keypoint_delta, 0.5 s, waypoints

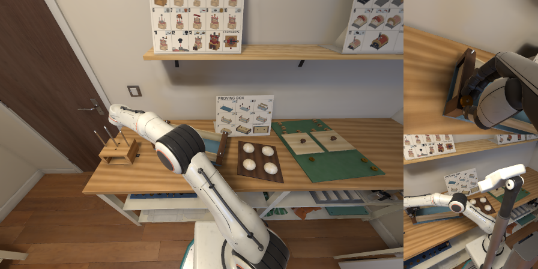R -311 608 613, -1 100 1, 49 0 87, 17, tips 15 46 176, 35 83 178, 9 86 178, -14 61 80, -31 59 72. Base. Head 0 44. Camera 1614, 0 70 72, 100 0 0

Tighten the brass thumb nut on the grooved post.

R499499501508499511494499485t510517495i498491497m499491496r499500500l501500500 B500500500
